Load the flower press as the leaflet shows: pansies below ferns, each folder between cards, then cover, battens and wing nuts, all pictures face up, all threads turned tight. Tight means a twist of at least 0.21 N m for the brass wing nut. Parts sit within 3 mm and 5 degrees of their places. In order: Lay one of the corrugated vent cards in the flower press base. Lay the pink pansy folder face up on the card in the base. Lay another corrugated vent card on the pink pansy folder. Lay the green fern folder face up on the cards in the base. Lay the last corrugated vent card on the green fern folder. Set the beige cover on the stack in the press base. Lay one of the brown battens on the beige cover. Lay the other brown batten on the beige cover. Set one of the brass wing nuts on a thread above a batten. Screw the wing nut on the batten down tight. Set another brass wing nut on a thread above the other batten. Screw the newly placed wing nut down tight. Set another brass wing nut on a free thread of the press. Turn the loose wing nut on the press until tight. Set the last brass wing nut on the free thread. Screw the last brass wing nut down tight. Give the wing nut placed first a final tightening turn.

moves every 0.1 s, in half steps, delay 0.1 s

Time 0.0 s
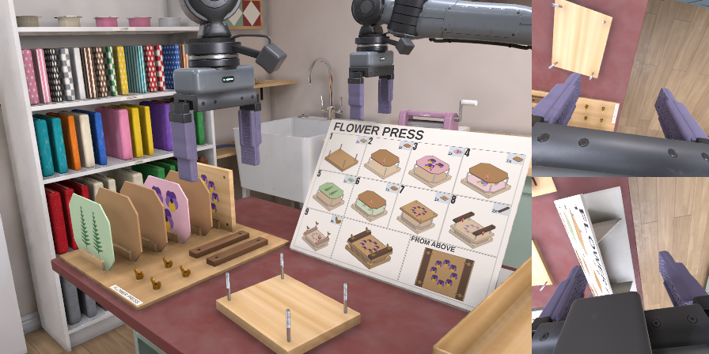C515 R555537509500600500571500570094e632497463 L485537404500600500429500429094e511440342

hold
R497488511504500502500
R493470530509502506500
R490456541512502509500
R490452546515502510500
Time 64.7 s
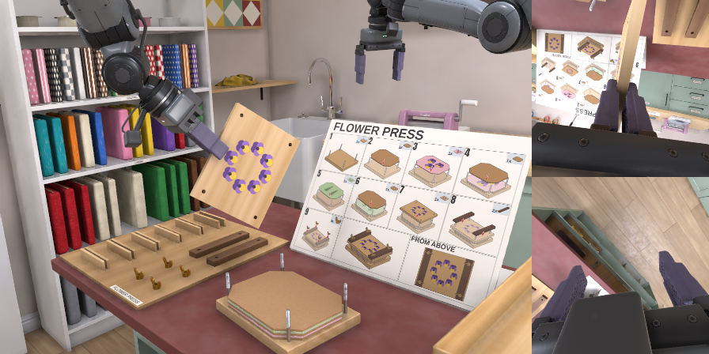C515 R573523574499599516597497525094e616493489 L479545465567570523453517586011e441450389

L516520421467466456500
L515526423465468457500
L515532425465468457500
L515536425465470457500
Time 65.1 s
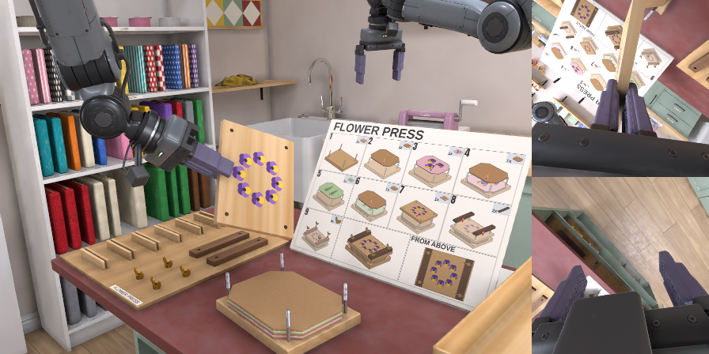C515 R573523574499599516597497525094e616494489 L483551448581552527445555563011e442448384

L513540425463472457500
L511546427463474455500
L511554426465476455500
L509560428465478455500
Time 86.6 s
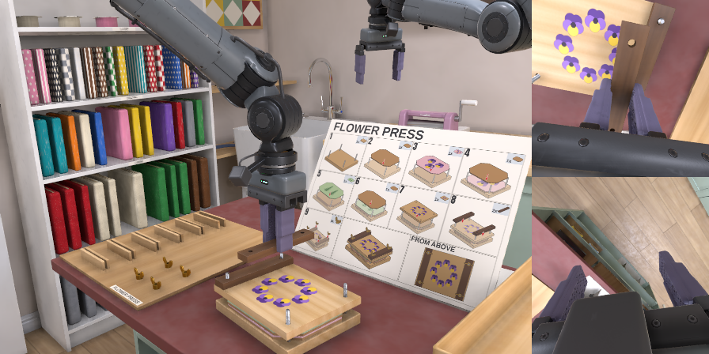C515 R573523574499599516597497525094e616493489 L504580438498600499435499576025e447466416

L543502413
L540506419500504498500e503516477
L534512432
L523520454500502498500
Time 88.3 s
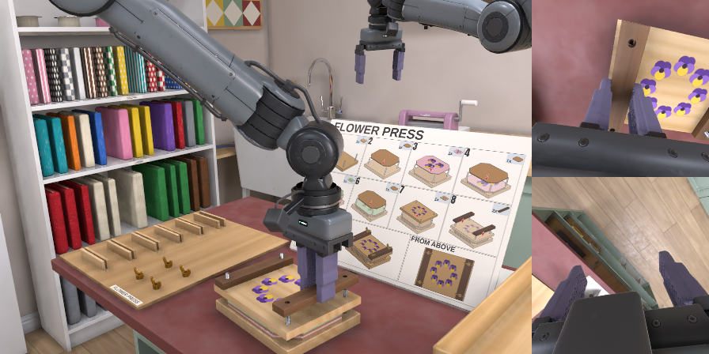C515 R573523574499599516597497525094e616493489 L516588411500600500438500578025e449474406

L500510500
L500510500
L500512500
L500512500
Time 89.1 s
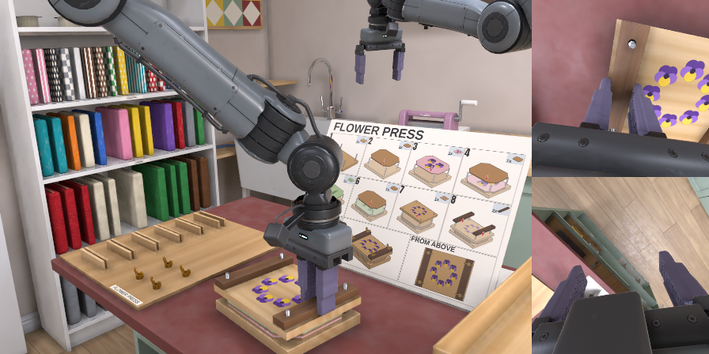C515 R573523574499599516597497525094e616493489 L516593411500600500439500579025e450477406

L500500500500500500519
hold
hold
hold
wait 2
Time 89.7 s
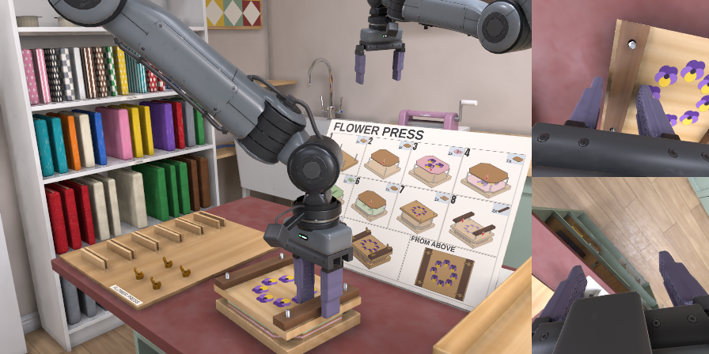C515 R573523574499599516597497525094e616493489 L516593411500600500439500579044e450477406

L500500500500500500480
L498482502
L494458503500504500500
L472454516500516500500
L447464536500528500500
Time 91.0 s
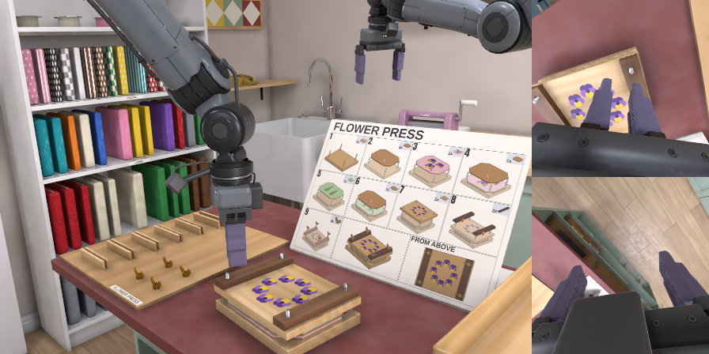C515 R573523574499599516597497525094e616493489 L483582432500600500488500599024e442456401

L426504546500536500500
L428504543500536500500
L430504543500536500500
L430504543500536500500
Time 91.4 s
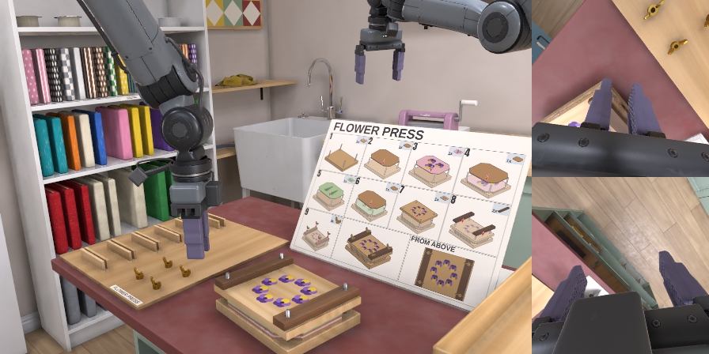C515 R573523574499599516597497525094e616493489 L467583442501600500516500599024e441454402

L432504543502536500500
L433506540502536500500
L437508540500536502500e504500538
L440508542500536502500e506502540
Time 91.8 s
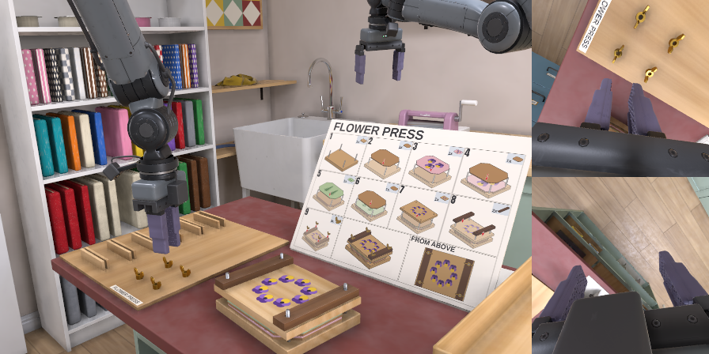C515 R573523574499599516597497525094e616493489 L451584451501600500543500590024e442455407

L443510539500534502500
L450516530500532500500
L465520523502528500500
L480524515500520502500
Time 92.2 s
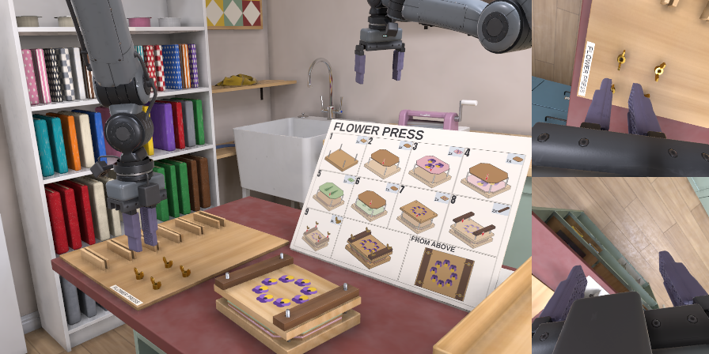C515 R573523574499599516597497525094e616493489 L439587460500600500565500576024e444457416

L491518505500510502500
hold
L498500498
L500500500500500500500
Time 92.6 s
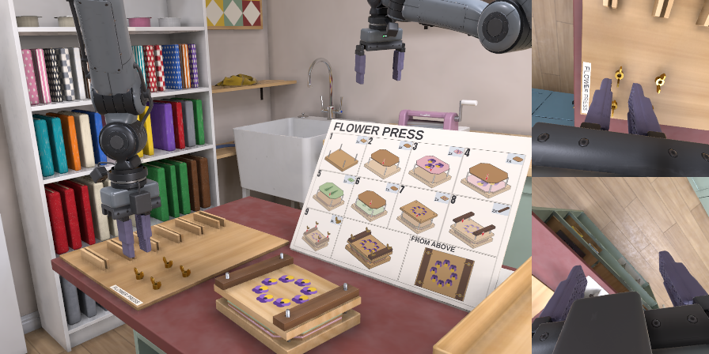C515 R573523574499599516597497525094e616493489 L436590462500600500572500569024e445459419

hold
L500516500
L498540500
L500548500
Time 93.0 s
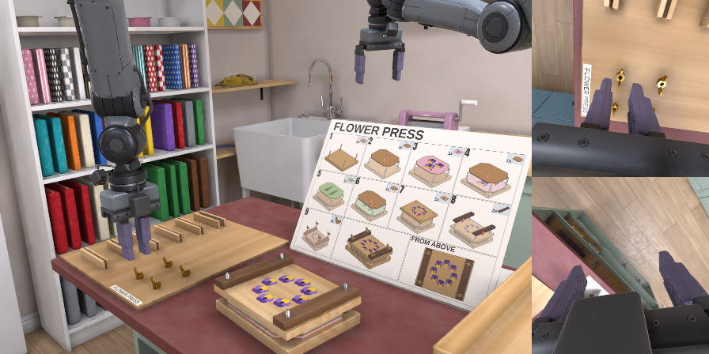C515 R573523574499599516597497525094e616493489 L436593462500600500572500569024e445460420

L500542500
L500526500
L500512500
hold
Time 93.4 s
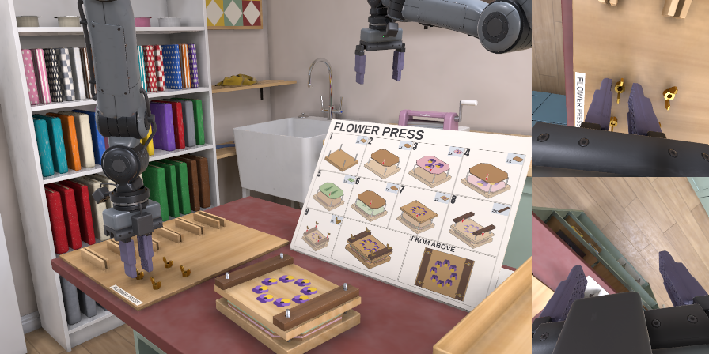C515 R573523574499599516597497525094e616493489 L436600462500600500572500569024e449467423

L500500500500500500476
hold
hold
hold
hold
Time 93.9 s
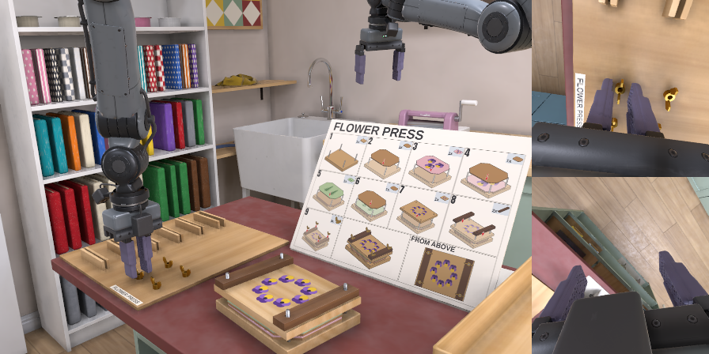C515 R573523574499599516597497525094e616493489 L436601462500600500572500569014e449467424

hold
hold
hold
L502474500500496500500
L510450499500492500500
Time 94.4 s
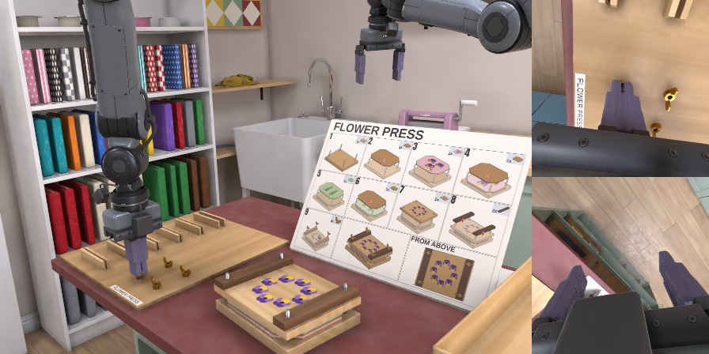C515 R573523574499599516597497525094e616493489 L436601462500600500572500569002e449467424

L532450495500480500500
L561468491498470498500
L581480488498466498500e492486485
L589486487500464500500e495492491
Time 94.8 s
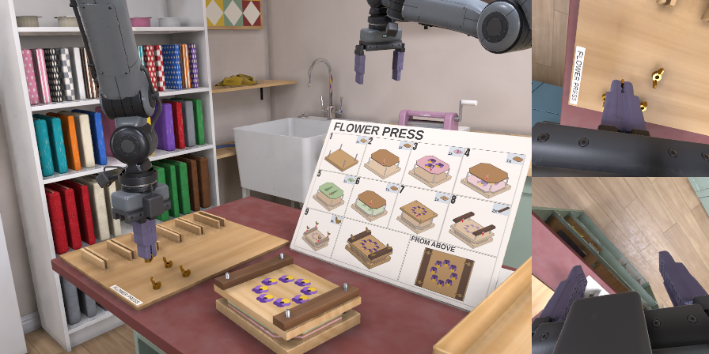C515 R573523574499599516597497525094e616493489 L443591460500600500561500579002e445460417

L595486488500462500500
L597486487498464500500
L597482487498464500500
L599480487500464498500
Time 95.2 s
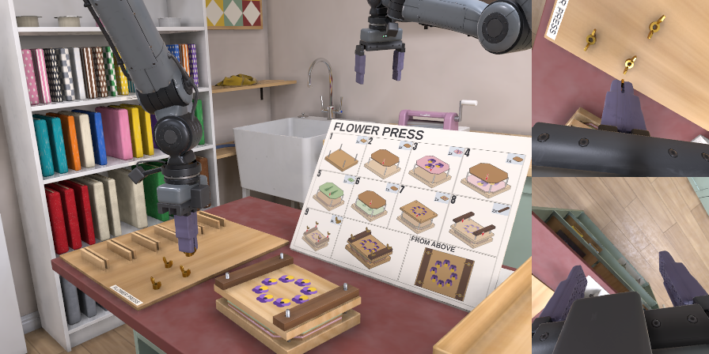C515 R573523574499599516597497525094e616494489 L464588458500600499537501593002e444460416

L597476485500464500500
L593474486498464500500
L587472485498464500500e509510521
L583472485500464500500e507508521
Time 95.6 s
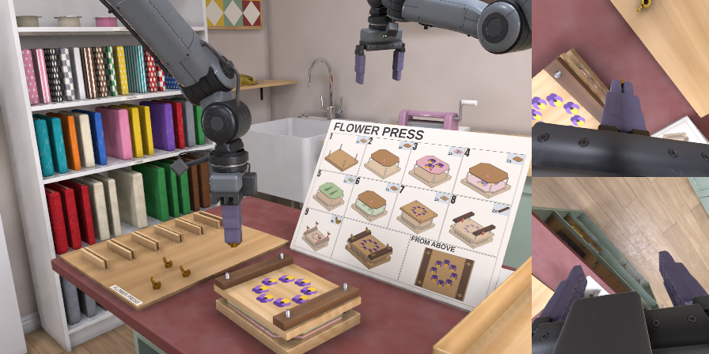C515 R573523574499599516597497525094e616493489 L488582454500600499506501600002e446462418

L573476485502466500500
L561486487500468500500
L541500492500474500500
L521512495500482500500
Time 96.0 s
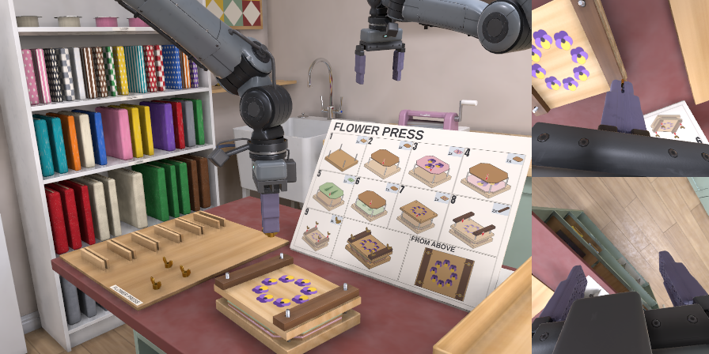C515 R573524574499599516597497525094e616493489 L501577452500600499484500599002e447465421

L508510497
hold
L500500500
hold
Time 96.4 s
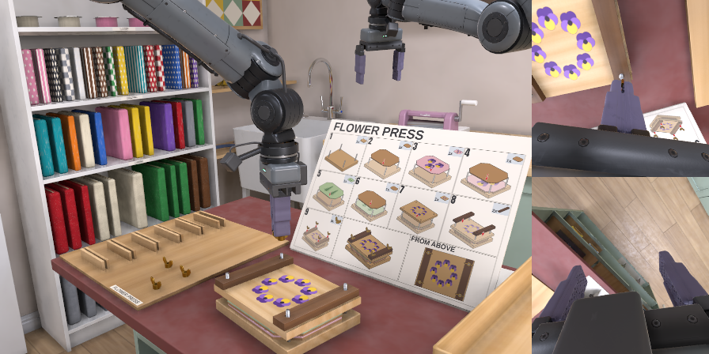C515 R573523574499599516597497525094e616493489 L504579451500600499476500597002e449467422

hold
L500506500
L498510500502498500500
L498510500
L498510500
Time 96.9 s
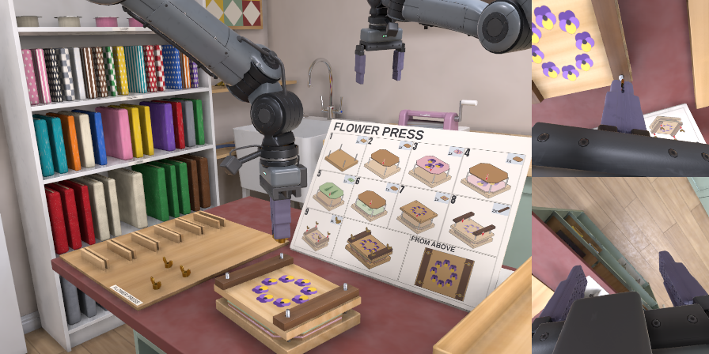C515 R573523574499599516597497525094e616493489 L504580451500600500475500597002e449468422

L500512500
L500512500
L500510500
L500510500
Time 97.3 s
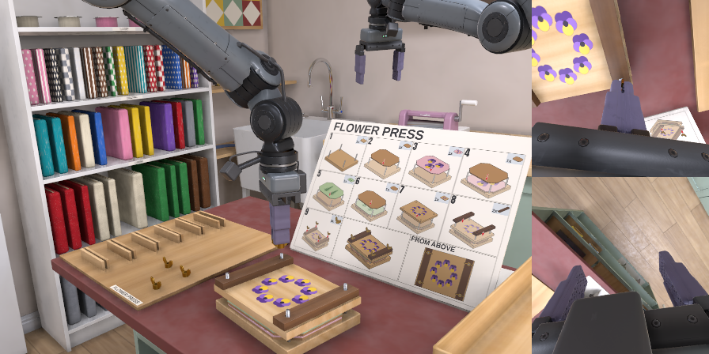C515 R573523574499599516597497525094e616493489 L504583451500600500475500597002e449469422

L498512500
L498512500
L500510500
L500508500
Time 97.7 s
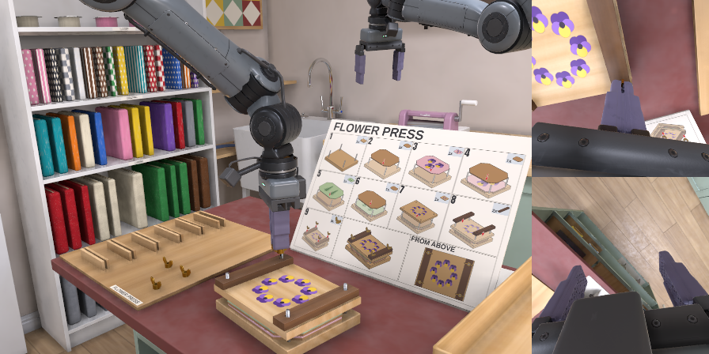C515 R573523574499599516597497525094e616493489 L504586451500600500475500597002e450470422

L500500500
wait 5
L500498500
L502486502
L502474502
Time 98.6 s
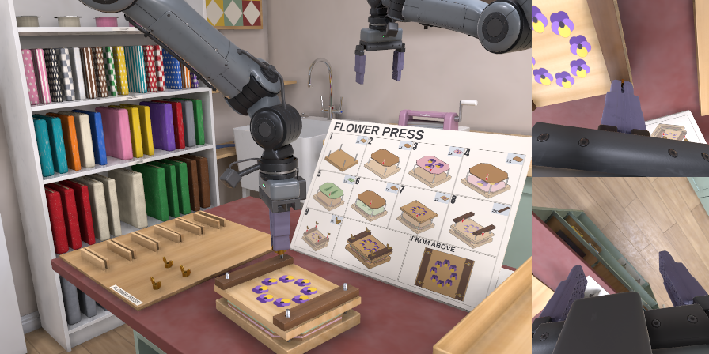C515 R573523574499599516597497525094e616494489 L504585451500600500475500597002e450470422

L500470500
L498472500
L500484500
hold
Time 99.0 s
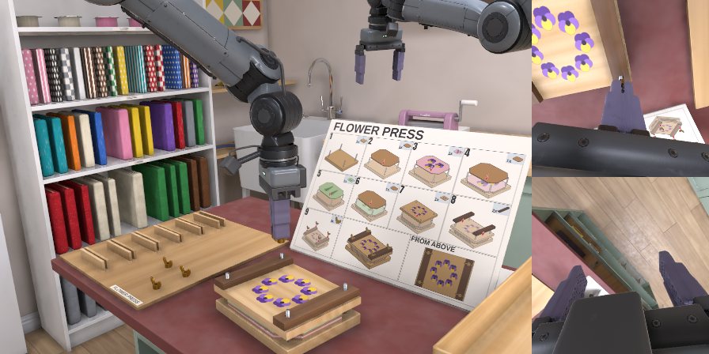C515 R573523574499599516597497525094e616493489 L504580451500600500475499597002e448467421

hold
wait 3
L500500502
hold
hold
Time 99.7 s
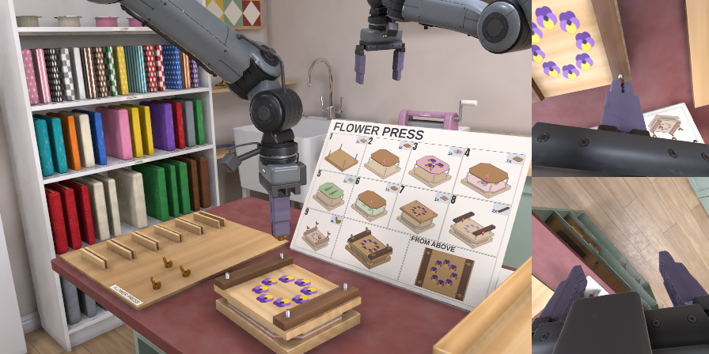C515 R573523574499599516597497525094e616493489 L504579451500600500475500597002e448467421

hold
L498502500
L498506500
L500510500
L500512500500500498500
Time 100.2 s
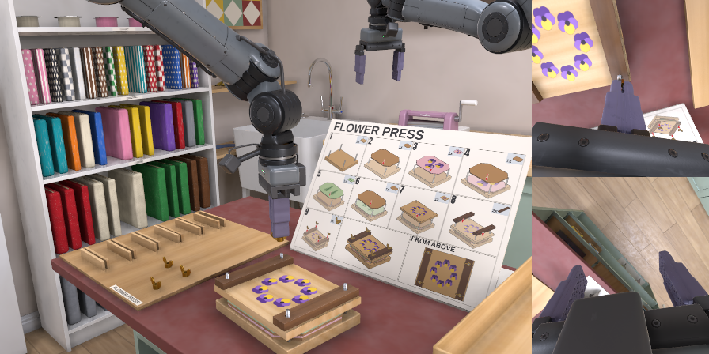C515 R573523574499599516597497525094e616493489 L504580451500600500475500597002e449468421

L500512498
L500510498
L500510500
L500512500
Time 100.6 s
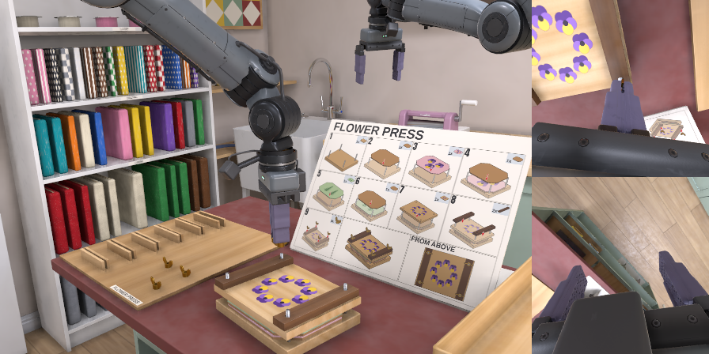C515 R573523574499599516597497525094e616493489 L504582451501600500475500597002e449469421

L500512500
L500510500
L500510500
L500510500498500500500
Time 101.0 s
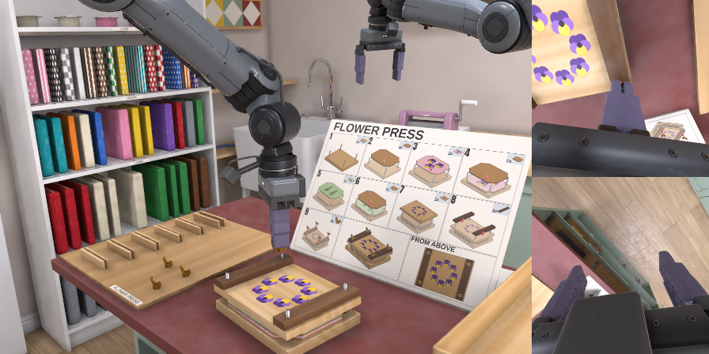C515 R573523574499599516597497525094e616493489 L504585451501600500475500597002e450470422

hold
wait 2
L500500500500500500510
L500500500500500500506
hold
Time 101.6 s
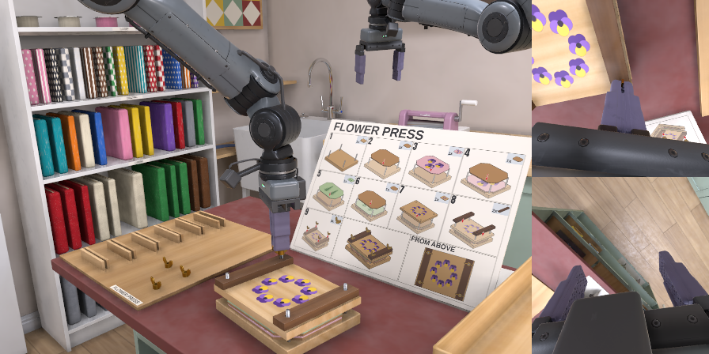C515 R573523574499599516597497525094e616493489 L504586451501600499475501597002e450471422

hold
hold
hold
hold
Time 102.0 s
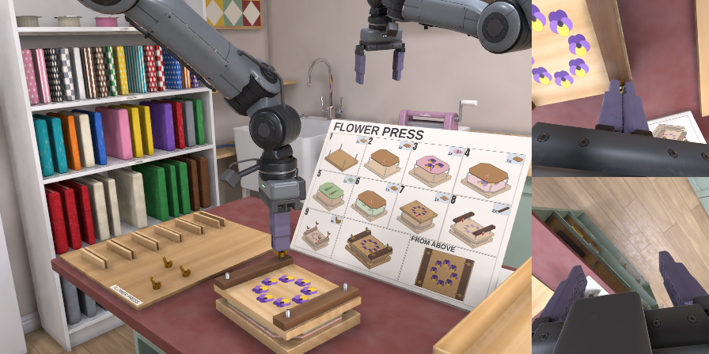C515 R573523574499599516597497525094e616493489 L504586451501600499475501597005e450471422

hold
L500500500500544500500
L500502500502590500500e501488518
L500502500502606500500
L500500500500608500500
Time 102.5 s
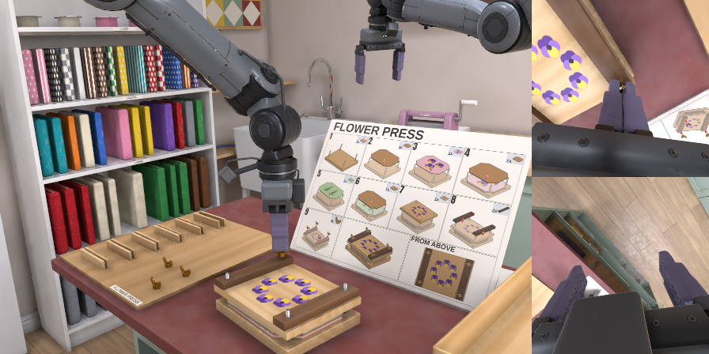C515 R573523574499599516597497525094e616494489 L504586451501600500518500598006e450469424

L500500500500608500500e504486524
L500502500500608500500
L500502498500606500500
L500502498500606500500e501494510
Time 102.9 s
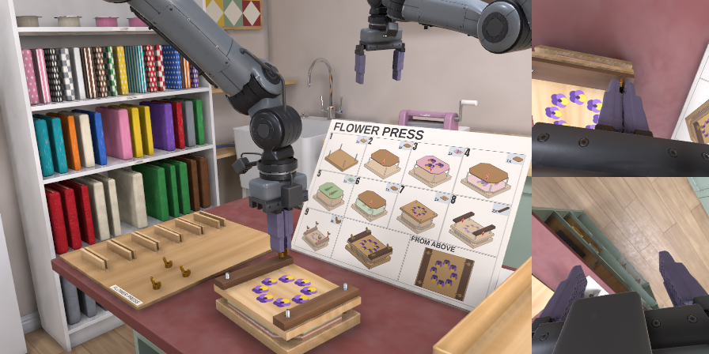C515 R573523574499599516597497525094e616493489 L504586452500600499585500553006e451467429

L500500498500608500500
L500500498500608500500e500500500
L498500500500606498500
L498500500500606498500e497500496
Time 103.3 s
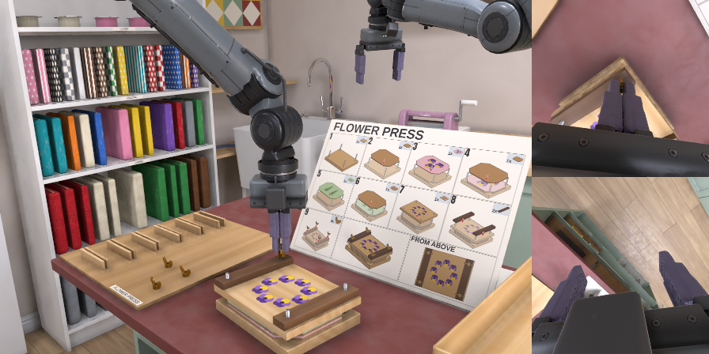C515 R573523574499599516597497525094e616493489 L504587451500600499597500474006e451466431

L498500502502608500500
L498500500502606500500e499502496
L500500500502606500500
L500500500500600500536e499502496
